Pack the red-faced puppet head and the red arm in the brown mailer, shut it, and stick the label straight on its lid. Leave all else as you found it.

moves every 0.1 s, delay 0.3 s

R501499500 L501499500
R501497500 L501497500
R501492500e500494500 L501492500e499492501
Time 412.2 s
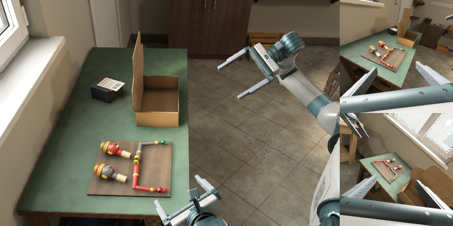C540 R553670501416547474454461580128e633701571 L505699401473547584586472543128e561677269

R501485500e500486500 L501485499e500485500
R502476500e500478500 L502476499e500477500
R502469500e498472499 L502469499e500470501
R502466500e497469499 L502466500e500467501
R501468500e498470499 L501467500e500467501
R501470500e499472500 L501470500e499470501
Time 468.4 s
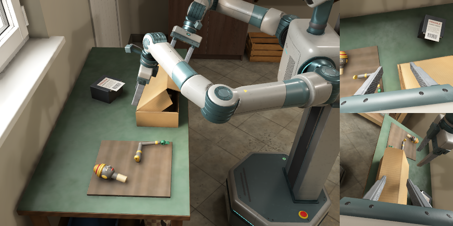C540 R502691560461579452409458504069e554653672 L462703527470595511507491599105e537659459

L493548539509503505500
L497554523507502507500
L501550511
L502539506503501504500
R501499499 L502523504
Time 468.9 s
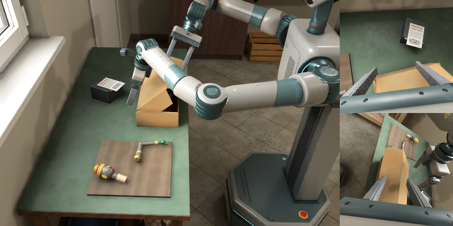C540 R502691561461579452409458504069e554653672 L457717549469591526513477596128e534671468

hold
hold
hold
hold
hold
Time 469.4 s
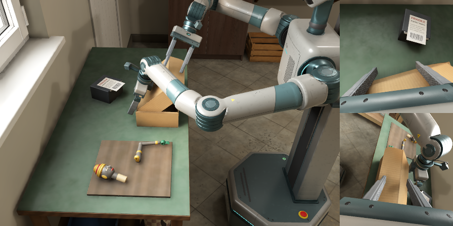C540 R502691560461579452409458504069e554653672 L457730552465589529515474596128e535678467

hold
L502499499
hold
hold
L501499499
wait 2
R505511500
R508523501
R508535502
R503538502
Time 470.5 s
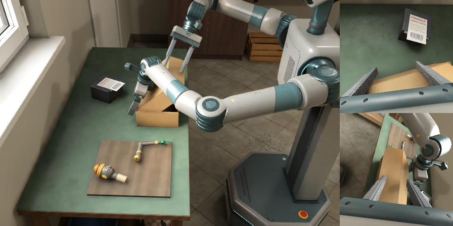C540 R502691560461579452409458504069e554653672 L457730551465589529515474596128e535679466

R494537503
R487533502e498521499
R483528501e498515499
R484524501
R490522500500500501500
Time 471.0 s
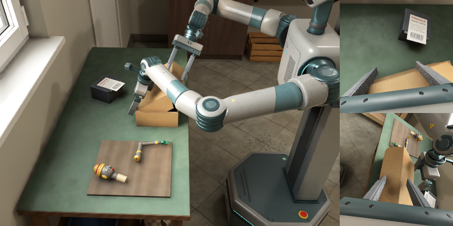C540 R503705561462579452409458504069e554662674 L457730551465589529515474596128e535679466

R496521500500500501503
R502518500500500500500
R504513500500500498507
R506507500500500496500
R507502499500500494507
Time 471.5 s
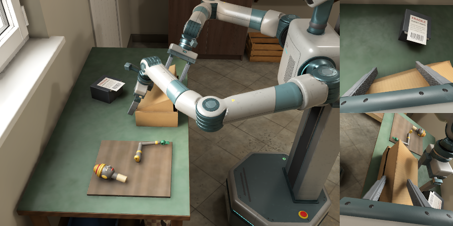C540 R499715561462579451409459504073e554667674 L457730551465589529514474596128e535678467

R508500499500500492500
R508497499500500492506
R509497499500500491500
R508497499500500492500
R509503499500500494500
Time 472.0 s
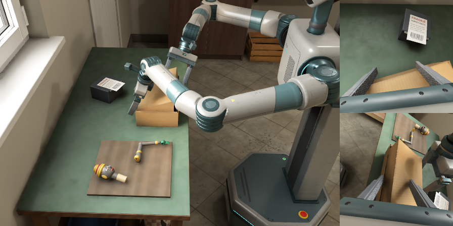C540 R501717561468581451406465504091e554667673 L457730551465589529515474595128e535679466

R509510499500500496500
R509517499
R508521499
R507523499
R505522499
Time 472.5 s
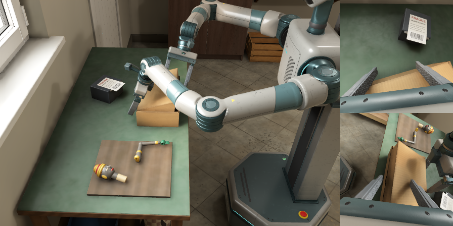C540 R504718561474583451404473504092e553668673 L457730551465589529515474596128e535678466

R503514499500500499500
hold
hold
hold
R502486499500500499496 L504484496
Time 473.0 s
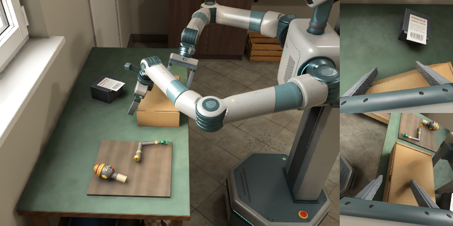C540 R505726561475583451404473504091e554672673 L457730551465589529515474596128e535678466

R502471500501500499488e497480497 L508469491500501500485
R497452500502502501500 L512457482499505502500
R491444501504504503495 L515456475498511505478
R479455502507508506500 L515465469498517507500
R467472504510511508496 L514474467498521508480
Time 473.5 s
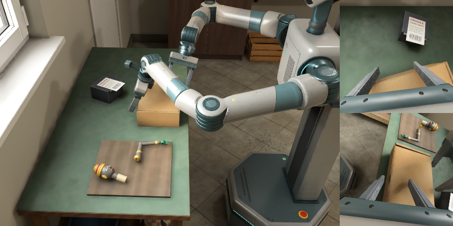C540 R505719561475584451404474505079e553667673 L458723549465589530516475595113e535675463

R459490506512514510500 L513482466497522508500
R455500508513515511496 L513485466497523508480
R454503508513516512500e484487469 L514485467497523509500
R455504509514516512496 L514485467497523509479
R455504508514516512500 L515485467497523509500
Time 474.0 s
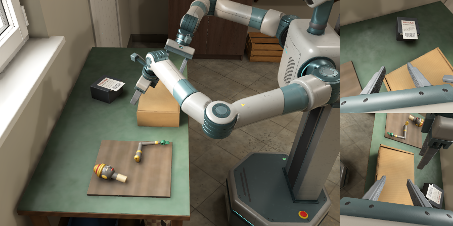C540 R492708563460586467408463515066e549656665 L464712536464586536544481588052e541671448

R455504509514516512496 L514485466497523509480
R455504509514515512500 L514485466497523509500
R456504509514515513496 L514486468498522508489
R456503509514515513500 L513487472498519507500
R457503509514516513496 L511489478498516506500
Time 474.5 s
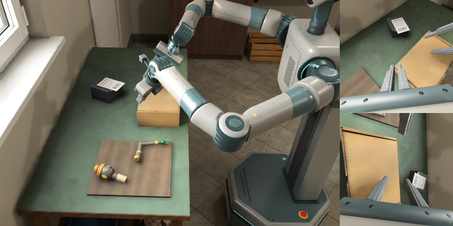C540 R473710567442582494420445525058e542653650 L469707522466583544571492570011e549671433

R457503510513516512500 L507493486
R459503509513515512500 L504496494499505502500
R464502509511513510500
R472501507509510509500
R483500505506507506500 L501498501
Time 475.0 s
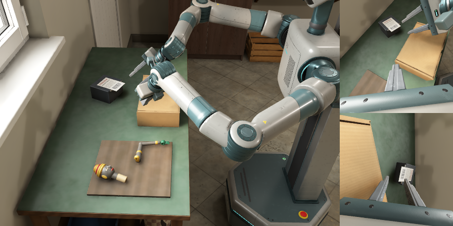C540 R455712570432569523436428528050e537653632 L473703514469582548584500554000e554671426

R493500503503503503497
R498499502
hold
hold
hold
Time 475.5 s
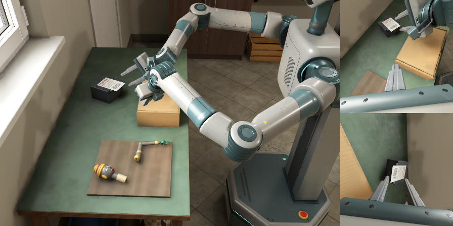C540 R448712572430562535445421527047e535655622 L473703514469582548584500554000e554671426

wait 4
R502499502 L501499502
hold
hold
hold
R501499501
hold
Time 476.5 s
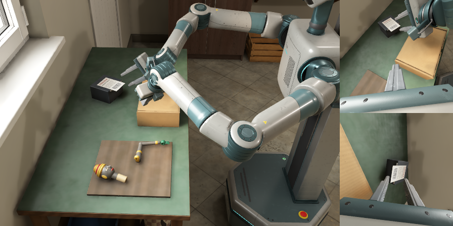C540 R448712572429562535445421527047e535655623 L472703514469582548584500554000e554671426

hold
R493508504500501500500
R485516507
R478524510
R476525512
R478522512
R482516510500500501500
R490510507
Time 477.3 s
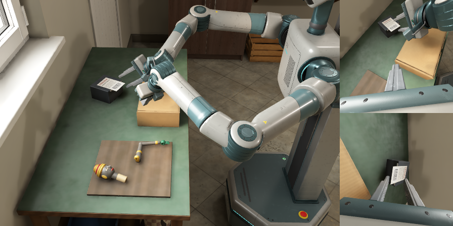C540 R443718574430562536445422528047e534660621 L472703514469582548584500554000e554671426

R495504504
hold
R501499501500500500460
R501499501500500500460
R502499501500500500464
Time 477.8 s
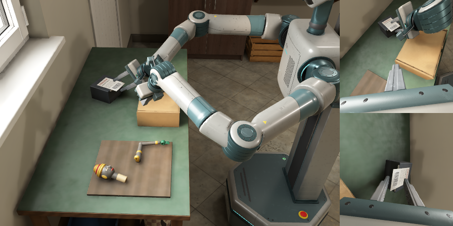C540 R437724577430562536445421528047e534663620 L472703514469582548584500554000e554671426

R501499501
L501499502
hold
hold
L501499501
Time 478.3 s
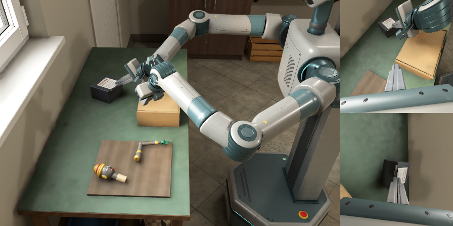C540 R436722577429560536447420527000e534663619 L473703514469582548584500554000e554671426

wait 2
R503494500
R502481500
R502464500
R504450500
R511445499500498500500
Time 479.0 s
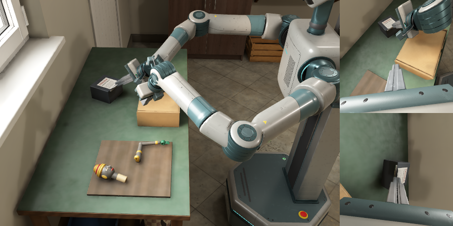C540 R436721577429560536446420527000e534662620 L472703514469582548584500554000e554671426

R519448497500496501500
R535462492500491502500e507470526
R551477487501487503500e509477535
R563489484501484503500
R569495482501482504500
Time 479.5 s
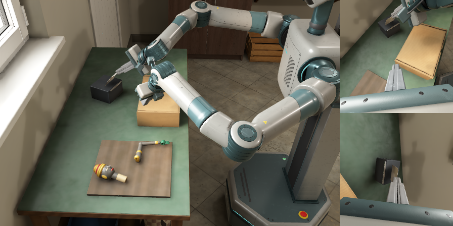C540 R441702575427560533445420525000e536650625 L473703514469582548584500554000e554671426

R570498482501482504500
R570500481501482504500
R570504481501483503500
R568508481501485503500e503500511
R558514484501490502500
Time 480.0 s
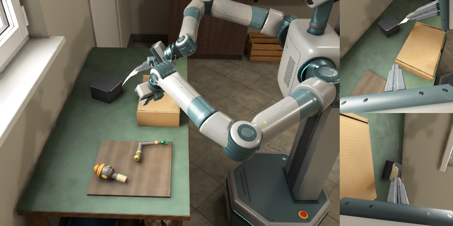C540 R467699568418555515446417510000e540644639 L473703514469582548584500554000e554671426

R546517486500494501500
R529514491
hold
hold
R502500501
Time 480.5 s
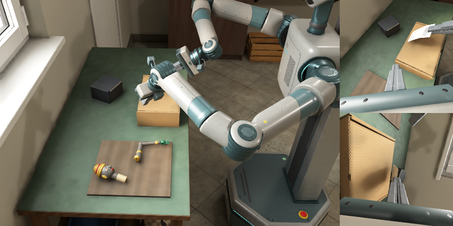C540 R489703561415553503448415502000e540646641 L473703514469582548584500554000e554671426

hold
hold
R505510501 L502503516500502500500
R509520502 L503507533499503500500
R514529502 L505513552499504500500
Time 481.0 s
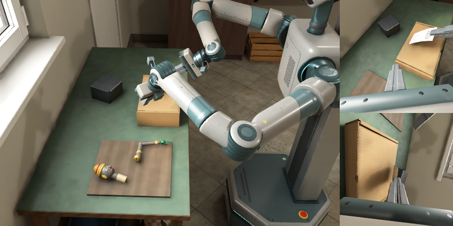C540 R490704561415553503447415502000e540646640 L473703514469582548584500554000e554671426

R515532502 L506515563499504500500
R514531501 L507516568499504499500
R511529500 L507517570499504499500e474504547
R507520500 L506517570499504499500
L506517569499505500500
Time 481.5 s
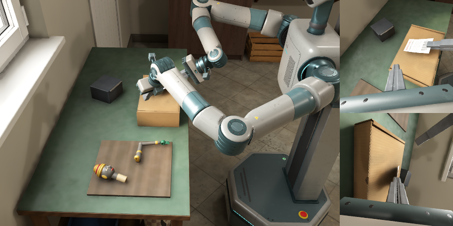C540 R494715562415553503447415502000e538654639 L474708533472583549587500550000e546673437

L506520562499504500500
L506523552499504500500
L504526534
R501499500500500500513 L503526518
L502519505
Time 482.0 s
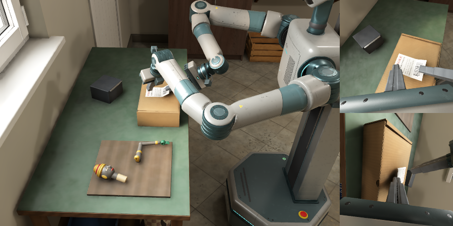C540 R495720561415553503447415502000e538658638 L476716559476584549590500544000e538675456

L501510501
hold
hold
hold
hold
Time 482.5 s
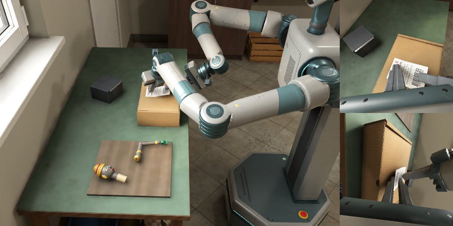C540 R496720561415553503447415502013e538658638 L476722563476583550590500543000e537679459

hold
hold
R500499500
hold
R500499500
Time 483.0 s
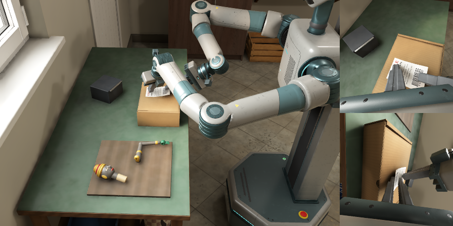C540 R496720561415553503447415502013e538658638 L476722563476583550590500543000e537679459

hold
hold
R511492500e500493497
R521485501500500500508
R526477509499499498500
R524474520498497496522 L501503500
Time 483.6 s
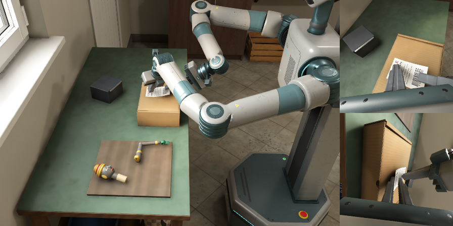C540 R495720561415553503447415502013e538658638 L476722563476583550590500543000e537679459

R516473536496496493500 L501495500
R509473546495494490536 L503487500
R504473553494494489500 L511485500
R502472556494493488520e555479589 L521487500
R503472556494493488500e561483584 L528496499
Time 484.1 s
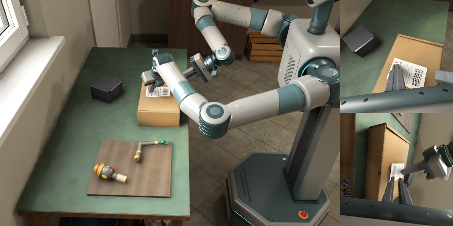C540 R504711568418557499443418503027e543650652 L476722563476584549590500543000e537678459

R502473554494493489507e563487576 L528505498
R501476546494494490500e556494561 L520512498
R501481536495495492500e545496544 L511516499
R501488522 L504513499
L502508499
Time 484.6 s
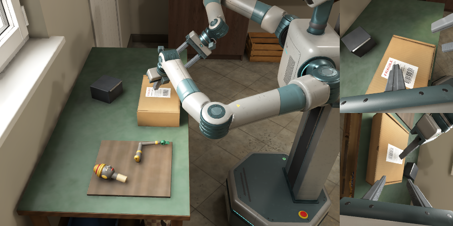C540 R504700591429569487430429503070e566643685 L484719563476584549590500544000e538678455

R500497503
R500499500 L501503499
L501495499
L503487499
L511485499
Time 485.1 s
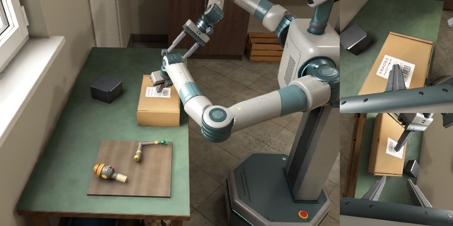C540 R504697598434572482426433503070e574642691 L486722563476583550590500544000e539680454

L521487499
L527497498
L527505498
L520513499
L511516499
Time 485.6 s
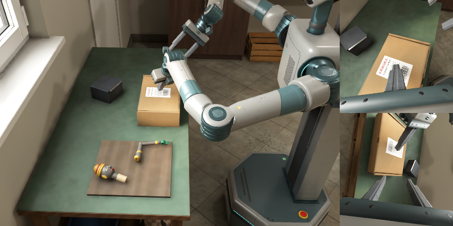C540 R504697598434572482426433503070e574642691 L489719563476584549590500543000e539678453

L505513500
hold
hold
hold
hold
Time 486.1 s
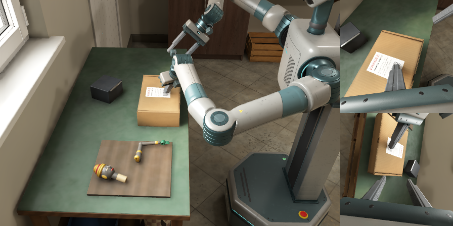C540 R504697598434572482426433503070e574642691 L495722563476583549590500544000e540681451

hold
L501490499499500499512
L501474497499500500527
L501458487500497500500e500474493
L503450474501495501513e506471480
L504456456501492501500e514476466
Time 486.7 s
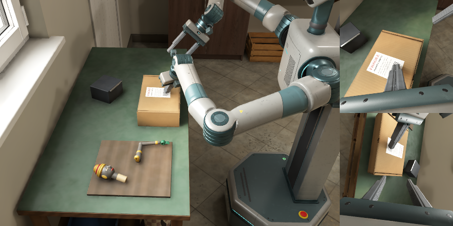C540 R504697598434573482426433503070e574642691 L495721563476584549590500544027e540679451

L505465444501490500512e521483456
L504472437501488500500e526487451
L504476435501487500512e529490451
L504475435501487501500e531489453
L505476436501488501506e534490454
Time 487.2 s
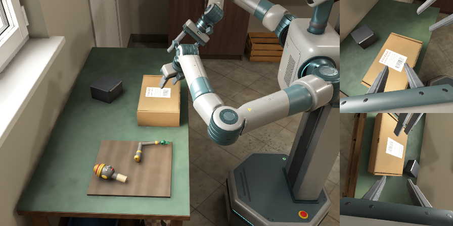C540 R504697598434572482426433503070e574642691 L496704546470583547585500553052e546670438

L505479444501490501500
L504483455501492500500
L502490472500495500500
L501495486
hold
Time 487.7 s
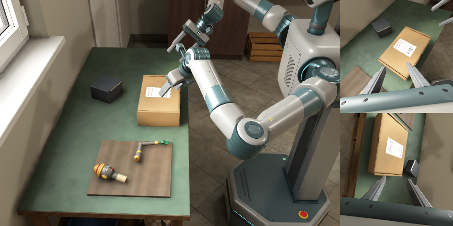C540 R504696598433572482426433503070e574642691 L498695522462582543575500566070e558666420

hold
hold
hold
hold
L501499500
L501499499
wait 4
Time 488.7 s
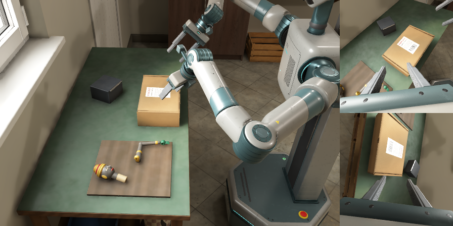C540 R504697598434573482426433503070e574642691 L498694519461582542574500568070e560665418

hold
hold
hold
hold
hold
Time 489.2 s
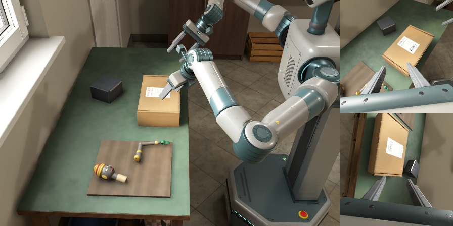C540 R504697598434573482426433503070e574642691 L498694518461582542574500568070e560665418

hold
hold
hold
